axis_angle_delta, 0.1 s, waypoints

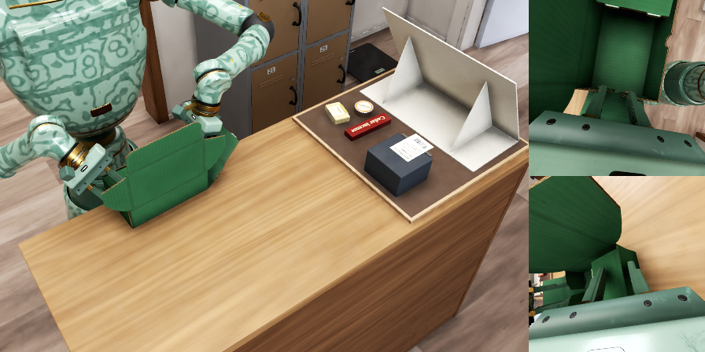R 476 -91 76, 57 43 -70, 3 -86 -51, 39. L 448 115 76, 5 -38 -92, -100 0 -5, 37. Base. Camera 1378 -309 1052, -57 39 -72, 57 82 0

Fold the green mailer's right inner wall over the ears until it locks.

right position: 0.0 0.5 -0.7; rotation: -0.99 -0.12 -0.05 8.5; gripper: 3.8
left position: -0.1 0.1 -1.0; rotation: 0.41 0.91 0.00 1.2; gripper: 3.3
base: 0.0 0.0 0.0
